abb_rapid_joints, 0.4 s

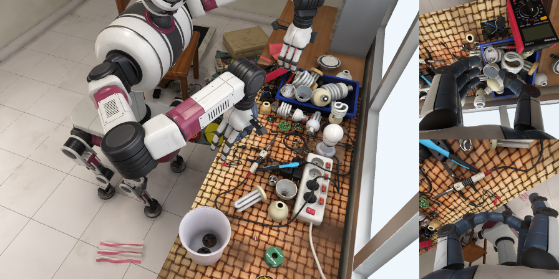R joints 144 50 91 110 106 99 3, 610 -220 139, 0 1 -100, -52 -86 -1, 1, tips 0 -12 129, 23 77 145, 0 7 130, -23 78 145. L joints 148 28 91 84 -72 -102 -46, 683 126 194, 0 0 -100, 26 97 0, 34, tips 0 27 145, 23 -25 146, 0 -25 146, -23 -25 146. Torso joints 17. Camera 750 -806 844, -24 60 -76, 93 37 0
T_ROB_R: MoveAbsJ [144.2,49.5,91.0,110.0,105.7,98.8,2.8], vmax, fine, tool0;
T_ROB_R: g_MoveTo 1.5;
T_ROB_R: Set_thumb [0.0,-11.7,128.7];
T_ROB_R: Set_index [23.0,77.3,145.4];
T_ROB_R: Set_middle [0.0,7.5,130.2];
T_ROB_R: Set_ring [-23.0,77.7,144.8];
T_ROB_L: MoveAbsJ [147.9,27.7,90.7,84.5,-72.2,-102.2,-46.1], vmax, fine, tool0;
T_ROB_L: g_MoveTo 33.8;
T_ROB_L: Set_thumb [0.0,26.6,144.8];
T_ROB_L: Set_index [23.0,-24.8,146.5];
T_ROB_L: Set_middle [0.0,-24.8,146.5];
T_ROB_L: Set_ring [-23.0,-24.8,146.5];
Set_torso [17.3];

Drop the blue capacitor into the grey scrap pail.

T_ROB_R: MoveAbsJ [144.8,56.6,92.5,108.0,105.2,103.1,-22.7], vmax, fine, tool0;
T_ROB_R: g_MoveTo 0.0;
T_ROB_R: Set_thumb [0.0,-7.9,126.5];
T_ROB_R: Set_index [23.0,77.7,145.2];
T_ROB_R: Set_middle [0.0,1.5,127.0];
T_ROB_R: Set_ring [-23.0,78.4,144.6];
T_ROB_L: MoveAbsJ [145.9,22.4,92.1,80.3,-74.2,-101.9,-54.6], vmax, fine, tool0;
T_ROB_L: g_MoveTo 34.3;
T_ROB_L: Set_thumb [0.0,27.1,144.9];
T_ROB_L: Set_index [23.0,-25.2,146.5];
T_ROB_L: Set_middle [0.0,-25.2,146.5];
T_ROB_L: Set_ring [-23.0,-25.2,146.5];
